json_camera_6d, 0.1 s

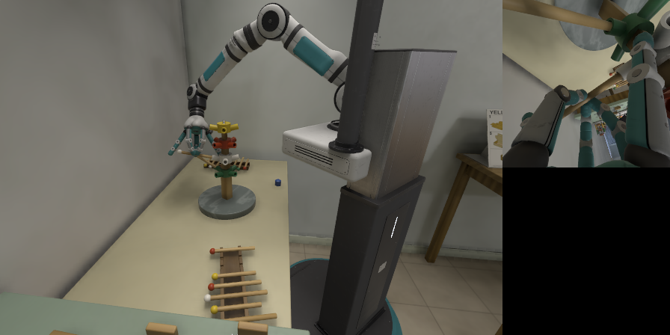R -221 -58 959, 1 98 -18, 19 -18 -96, 6, tips 0 -11 145, 100 -32 140, 6 9 145, -7 9 145, -100 -32 140. Base. Camera 576, 0 -91 -41
{"arm": {"position": [-0.221, -0.058, 0.959], "rotation": [0.981, 0.022, 0.194, 0.194, -0.179, -0.965], "gripper": 0.006, "thumb": [0.000, -0.011, 0.145], "index": [0.100, -0.032, 0.140], "middle": [0.006, 0.009, 0.145], "ring": [-0.007, 0.009, 0.145], "little": [-0.100, -0.032, 0.140]}, "base": [0.000, 0.000, 0.000]}

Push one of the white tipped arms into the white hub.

{"arm": {"position": [-0.219, -0.057, 0.960], "rotation": [0.981, 0.017, 0.191, 0.191, -0.180, -0.965], "gripper": 0.018, "thumb": [-0.001, 0.018, 0.122], "index": [0.100, -0.032, 0.140], "middle": [-0.005, -0.015, 0.126], "ring": [0.005, -0.016, 0.125], "little": [-0.101, -0.032, 0.139]}, "base": [0.000, 0.000, 0.000]}
